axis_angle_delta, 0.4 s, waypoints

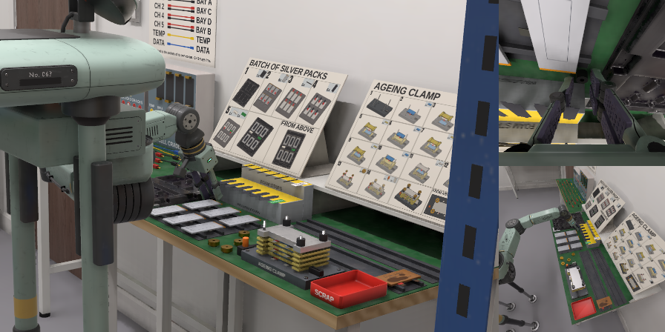R 764 407 829, 48 7 -87, -14 99 0, 25. Base. Camera -547 -1298 1424, 63 74 -23, 77 -64 4

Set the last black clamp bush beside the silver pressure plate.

position: 0.0 0.0 0.1; gripper: 1.3
base: 0.0 0.0 0.0
